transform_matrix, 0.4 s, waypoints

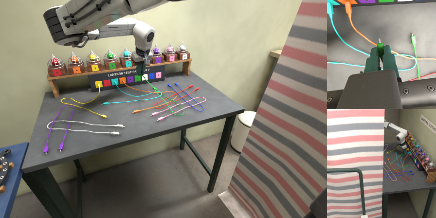R 825 -41 951, 35 5 -94, 14 -99 0, 11. Base. Camera -33 187 1309, 76 -33 -56, -39 -92 1
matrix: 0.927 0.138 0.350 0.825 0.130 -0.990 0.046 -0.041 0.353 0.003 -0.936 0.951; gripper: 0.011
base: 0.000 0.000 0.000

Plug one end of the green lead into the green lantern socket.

matrix: 0.891 0.025 0.453 0.844 0.021 -1.000 0.013 0.059 0.454 -0.001 -0.891 0.979; gripper: 0.000
